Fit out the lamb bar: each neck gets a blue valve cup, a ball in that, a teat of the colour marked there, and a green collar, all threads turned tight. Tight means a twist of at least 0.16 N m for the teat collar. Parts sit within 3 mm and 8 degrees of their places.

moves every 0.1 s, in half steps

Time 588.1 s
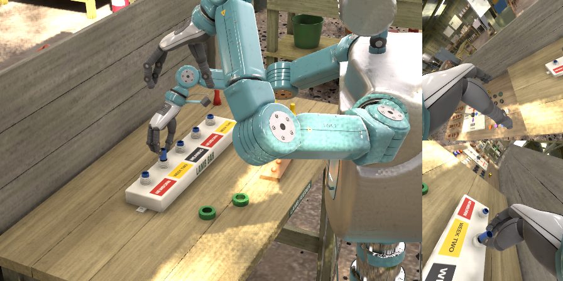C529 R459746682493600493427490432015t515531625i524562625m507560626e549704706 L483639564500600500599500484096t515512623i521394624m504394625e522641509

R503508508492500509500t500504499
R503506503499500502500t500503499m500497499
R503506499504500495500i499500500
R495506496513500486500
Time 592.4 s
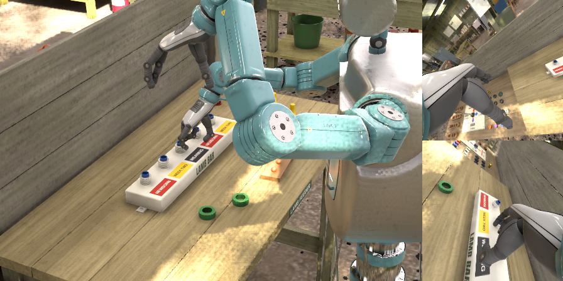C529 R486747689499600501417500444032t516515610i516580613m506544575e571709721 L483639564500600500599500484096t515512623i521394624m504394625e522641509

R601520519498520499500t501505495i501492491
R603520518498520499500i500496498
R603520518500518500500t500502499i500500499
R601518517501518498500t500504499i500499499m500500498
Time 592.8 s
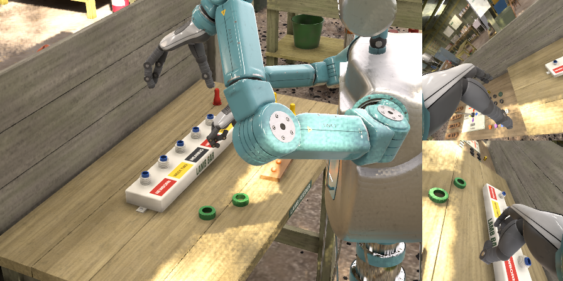C529 R509751693499600500410499457026t517519606i516576607m506544575e594707730 L483639564500600500599500484096t515512623i521394624m504394625e522641509

R602520515499520497500t500501500i500499500m500500499
R601520513499520497500i500497500
R596520510500518500500t500502500i501495499m500500498
R590520508500516500500t500499500i500499500m500500501
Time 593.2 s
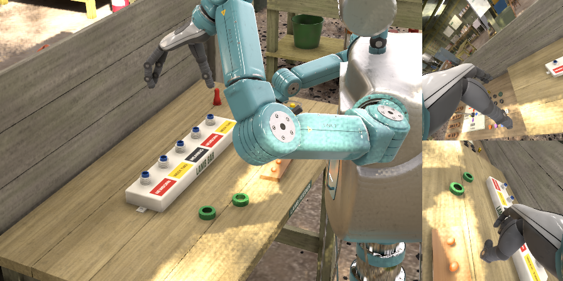C529 R529754695499600500404499471022t516521606i517572607m506544573e614696736 L483639564500600500599500484096t515512623i521394624m504394625e522641509

R586524506499514497500i500501500
R582530507499510497500t500499500
R565530506501508498500
R539528506e532500486
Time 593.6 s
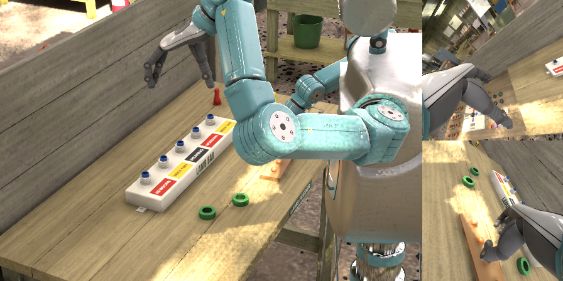C529 R544759696499600500403499477024t516520606i517573607m506544574e629691734 L483639564500600500599500484096t515512623i521394624m504394625e522641509

R516520503
hold
hold
hold
hold
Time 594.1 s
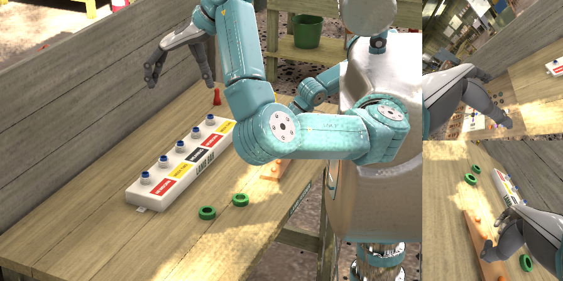C529 R546762696500600500403500478023t516520606i517574607m506544574e631691733 L483639564500600500599500484096t515512623i521394624m504394625e522641509

hold
hold
R500510500t500505500i500496500
R500522500
R500530500t501504500i501496500
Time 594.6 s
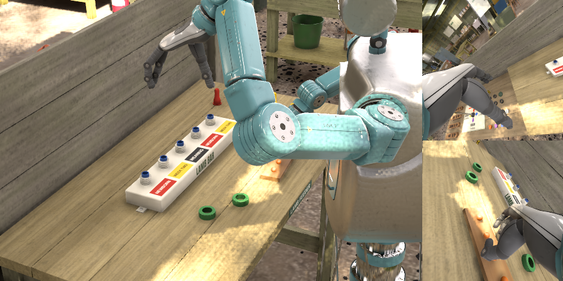C529 R546765696500600500403500478018t517524606i517570607m506544574e631692733 L483639564500600500599500484096t515512623i521394624m504394625e522641509

R500532500t501502500i501496500
R500524500t500502500i500496500
R500514500t500502500i500496501
R500506500t500502500i500496501
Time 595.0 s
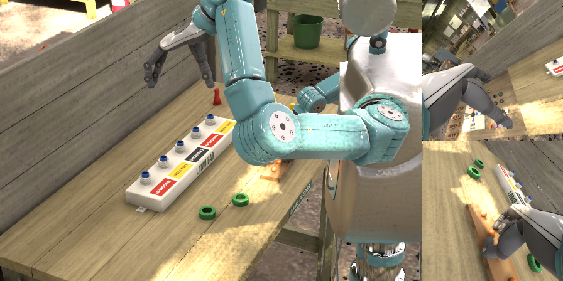C529 R546769697500600500403500478014t517526606i517566607m506544574e630695731 L483639564500600500599500484096t515512623i521394624m504394625e522641509

Rt501503500i501495500
Rt501503500i501495500
Rt500503500i500495500
Rt500503500i500495500
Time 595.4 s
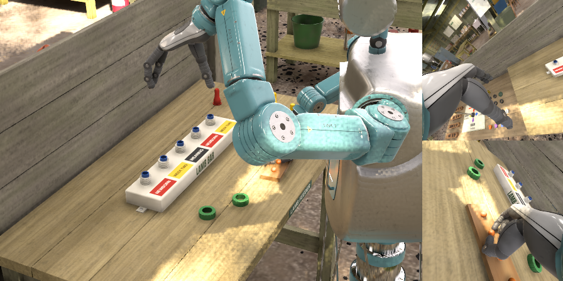C529 R545769696500600500403500478007t518530606i518561608m506544574e630695731 L483639564500600500599500484096t515512623i521394624m504394625e522641509

Rt500503500i500495500
Rt500501500i501495500
Rt500499500i500499500
Rt500502499i500498499m500500499
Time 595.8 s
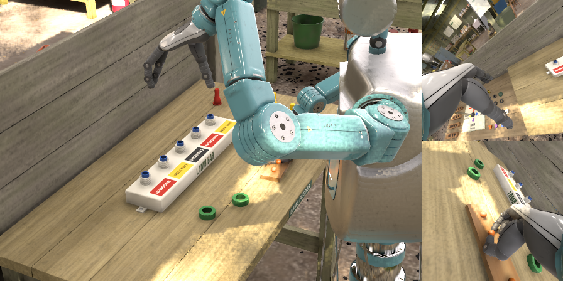C529 R545769696500600500403500478006t518530607i518559608m506544574e630695731 L483639564500600500599500484096t515512623i521394624m504394625e522641509

R502500501t500505498i500497498m500500497
R498490499t501506497i501495497
R491476496m500500497
R462466486t500505498i501494498m500500497
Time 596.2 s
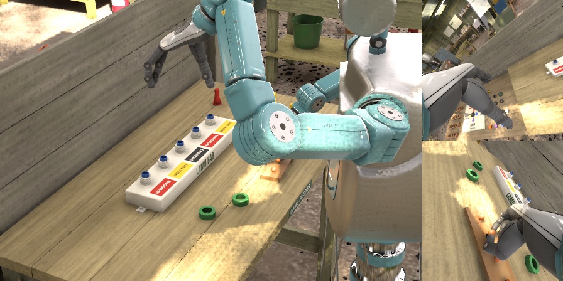C529 R544766696500600500402500478003t518533606i518559607m506544571e630694732 L483639564500600500599500484096t515512623i521394624m504394625e522641509

R432464475i501494498m500500497
R412470467m500500497
R400476464m500500497
R395478460
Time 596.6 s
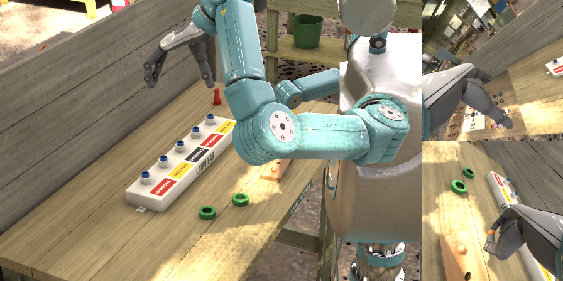C529 R528761690500600500403500478003t518533606i518558608m506544567e614706730 L483639564500600500599500484096t515512623i521394624m504394625e522641509

R394478459t501504498m500500497
R394478459
R393478461m500500497
R395478462
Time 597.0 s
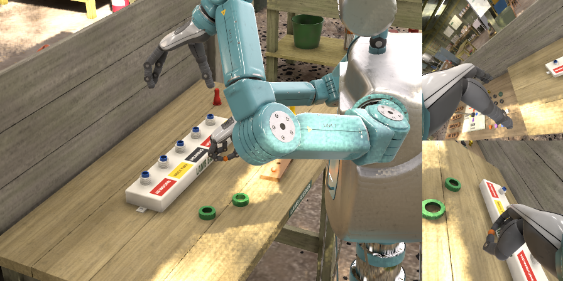C529 R505756681501600500403501477003t518533606i518558608m506544564e591718721 L483639564500600500599500484096t515512623i521394624m504394625e522641509

R395478460
R395480460m500501499
R395480462
R396480462
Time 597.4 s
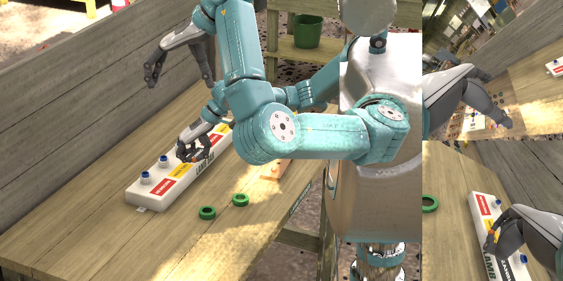C529 R482752673501600500403501477004t518533606i518558608m506545563e569719709 L483639564500600500599500484096t515512623i521394624m504394625e522641509

R397480461
R397482461
R396486462
R404496465
